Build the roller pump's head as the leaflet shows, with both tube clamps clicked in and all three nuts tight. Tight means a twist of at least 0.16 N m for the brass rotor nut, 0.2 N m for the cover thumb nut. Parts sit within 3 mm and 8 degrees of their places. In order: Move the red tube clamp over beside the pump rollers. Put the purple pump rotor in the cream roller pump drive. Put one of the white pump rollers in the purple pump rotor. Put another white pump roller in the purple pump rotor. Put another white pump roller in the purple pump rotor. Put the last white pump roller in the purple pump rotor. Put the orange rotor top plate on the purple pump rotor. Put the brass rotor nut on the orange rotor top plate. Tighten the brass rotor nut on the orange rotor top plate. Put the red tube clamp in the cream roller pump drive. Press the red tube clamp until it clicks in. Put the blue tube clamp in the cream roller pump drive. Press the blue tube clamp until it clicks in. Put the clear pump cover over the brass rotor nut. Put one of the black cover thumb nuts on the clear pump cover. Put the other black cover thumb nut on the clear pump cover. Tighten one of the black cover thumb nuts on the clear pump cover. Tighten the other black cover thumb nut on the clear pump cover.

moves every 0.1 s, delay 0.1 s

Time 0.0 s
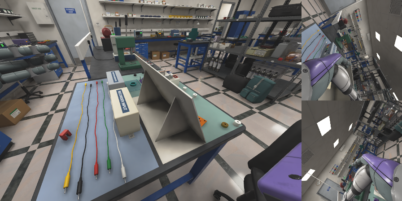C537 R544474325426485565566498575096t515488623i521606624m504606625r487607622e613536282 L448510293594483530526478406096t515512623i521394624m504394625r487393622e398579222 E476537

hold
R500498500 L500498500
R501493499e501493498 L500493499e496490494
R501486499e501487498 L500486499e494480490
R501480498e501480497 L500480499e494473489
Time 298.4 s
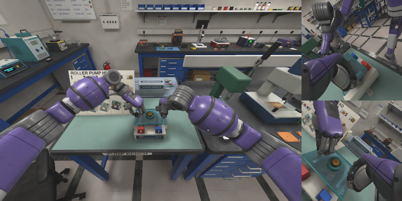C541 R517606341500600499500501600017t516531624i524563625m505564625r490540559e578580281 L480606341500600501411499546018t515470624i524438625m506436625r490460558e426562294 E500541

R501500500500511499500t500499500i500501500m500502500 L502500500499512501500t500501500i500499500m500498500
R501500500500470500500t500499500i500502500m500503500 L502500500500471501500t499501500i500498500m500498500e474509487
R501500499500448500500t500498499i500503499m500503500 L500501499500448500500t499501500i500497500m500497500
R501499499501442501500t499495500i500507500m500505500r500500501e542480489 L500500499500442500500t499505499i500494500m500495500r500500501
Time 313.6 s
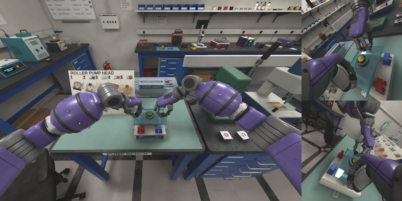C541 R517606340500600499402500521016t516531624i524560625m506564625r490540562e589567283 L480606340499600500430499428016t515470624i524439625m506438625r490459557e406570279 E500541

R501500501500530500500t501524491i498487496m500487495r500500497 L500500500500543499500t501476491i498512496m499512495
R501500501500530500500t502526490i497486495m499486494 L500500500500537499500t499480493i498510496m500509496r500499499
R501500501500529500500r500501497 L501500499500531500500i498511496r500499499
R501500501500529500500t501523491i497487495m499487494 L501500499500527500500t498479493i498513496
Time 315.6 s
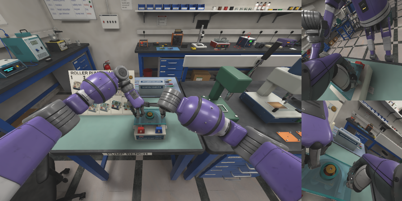C541 R516606341499600500521500598016t515531624i524560625m506564625r490543556e578577283 L480606340500600500425500567015t517469624i524439625m505440624r490457555e430561296 E500541

R503500499500510499500 L501500498500508501500
R503500499499510499500 L501500498500508501500
R503499499499509499500t499519494i498491497m500490496e493498505 L501500498500508501500t497480493i498510496m501507497
R503499499499506499500t500506499i500497499m500497499 Lt499494498i499503499m500502499
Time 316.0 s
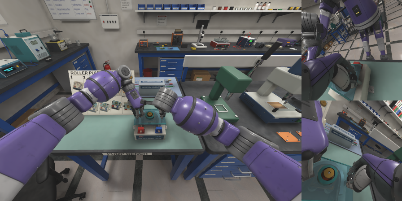C541 R516606341499600500536500593016t515531624i524560625m506564625r490543556e573578285 L480606340500600500434500575015t517469624i524439625m505440624r490457555e434559298 E500541

Rt500499500i500501500m500501500 Lt500501500i500499500m500499500
Rt500499500i500502500 Lt500501500i500499500m500498500
Rt500499500i499502500m500502500 Lt499501500i500498500m500497500
Rt500498500i499502500m500503500 Lt499501500i500497500m500497500
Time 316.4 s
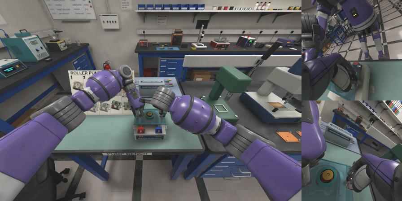C541 R517606341499600500540500592020t516528624i524562626m506565625r490543556e573578285 L480606340500600500437500577019t517473625i525438625m505439624r490457555e434559298 E500541

R501501499t499495500i499507500m500506500r500499502 Lt499504499i500493500m500493500r500501502
Rt499494499i499508499r500499505 Lt498505499i500493500m501493500r500501505
Rt499496500i500507499m500503500r500499505 Lt498504500i499495500m501494501r500501505
Rt500499500i500503500r500499506 Lt499501500m501497501r500501505
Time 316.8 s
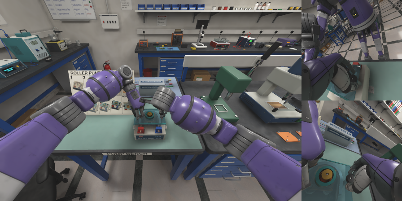C541 R517606341500600500540500592030t515524624i523568625m506570625r490542558e573578285 L480606340500600500437500577029t516476624i525432625m505432624r490458557e434559298 E500541

R499500500500495500500i500500501r500499505 L500500501500495500500r500501505
R499500500500475500500r500499504 L500500501500475500500r500501505e475506490
R500500500500455500500i500499500r500500503 L499500501501455500500
R501500499500445501500 L499500500501445500500
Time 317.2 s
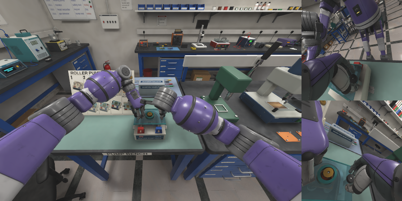C541 R517606341500600499526501596033t515523624i523571626m506571625r490540564e576577284 L481606340499600500426500568033t515478624i524430625m506430625r490459564e430560297 E500541

R500500499500442501500r500500501 L499500499500443499500
R500500500500443501500 L500499500500443499500
R501500501500444501500 L500499500500444499500
R501500501500445501500e510478506 L500499500501446499500
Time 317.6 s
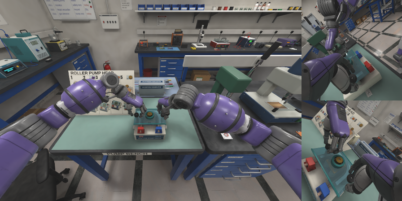C541 R517606340501600499450501587032t515523624i523571625m506571625r490540566e591570279 L480606340498600500400498496033t515477624i524430625m506430625r490459566e412566286 E500541

R500500501500448501500 L500500499501448499500e489514481
R501500501499447501500 L500500500500446499500
R500500500499444501500 L501500501500444499500
R500500500500443501500 L501500501501444499500
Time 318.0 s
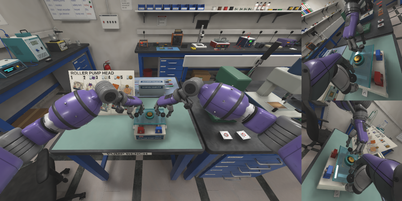C541 R517607341501600499402501518033t515523624i523571625m506571625r490540566e588563286 L480606340499600499439499421033t515477624i524430625m506430625r490459566e407573278 E500541

R499500500500442501500t500501500i500498500m500499500 L500500500501442500500i500501500m501502500
R499500500500442501500t500505500i500495500m500495500 L499500500500442500500t500496500i500504500m501505500
R499500500500443500500 L500500500500443500500
R500499500500461500500t500504500i500495500m500495500 L500500500500461501500i500504500m500505500
